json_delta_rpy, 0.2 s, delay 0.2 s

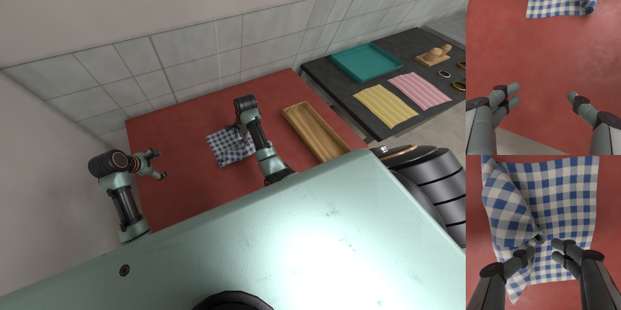R 506 -225 79, 7 0 -100, 100 2 7, 24, tips 0 -21 146, 12 20 147, -12 20 147. L 475 163 127, 30 -29 -91, -95 -17 -26, 74, tips 0 46 146, 12 -45 147, -12 -45 147. Base. Camera 113 -24 743, 42 -17 -89, -38 -93 0

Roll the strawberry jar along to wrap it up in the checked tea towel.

{"right": {"position": {"x": -18.6, "y": -1.1, "z": 0.6}, "rotation": {"roll": 0.1, "pitch": -13.5, "yaw": 0.0}, "grip": 0.18}, "left": {"position": {"x": -0.8, "y": -0.2, "z": 0.4}}}
